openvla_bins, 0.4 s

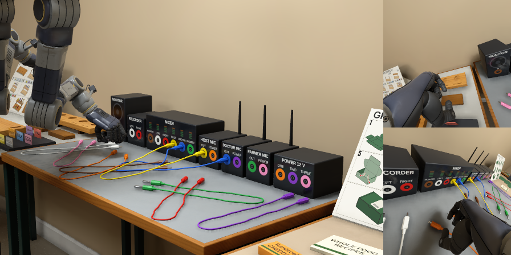R -277 58 2039, 5 92 40, 97 5 -25, 12, tips 17 28 107, 17 66 108, 7 43 74, -10 41 66, -22 39 59. L -555 -164 2277, 25 94 22, -47 32 -82, 12, tips 17 -28 106, 17 -66 108, 6 -43 74, -10 -40 66, -21 -39 60. Base. Camera 504, 0 -98 -20

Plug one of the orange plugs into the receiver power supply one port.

131 150 144 128 132 128 32 128 128 128 128 128 128 128 128 128 128 128 128 128 128 128 128 128 128 128 128 128 31 128 128 128 128 128 128 128 128 128 128 128 128 128 128 128 128 128 128
